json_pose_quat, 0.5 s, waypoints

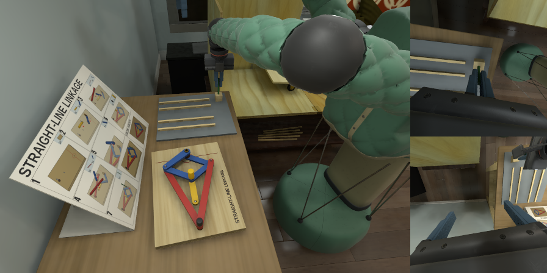R 685 -511 321, 0 0 -100, 0 100 0, 110. L 589 -296 89, -1 1 -100, -97 26 1, 7. Camera 845 466 576, -17 -69 -71, -97 26 -1
{"right": {"position": [0.685, -0.511, 0.321], "rotation": [0.001, 0.000, -1.000, -0.001], "gripper": 0.110}, "left": {"position": [0.589, -0.296, 0.089], "rotation": [0.002, 0.609, -0.793, -0.006], "gripper": 0.007}}

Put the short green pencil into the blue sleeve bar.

{"left": {"position": [0.589, -0.297, 0.108], "rotation": [0.002, 0.609, -0.793, -0.005], "gripper": 0.000}}
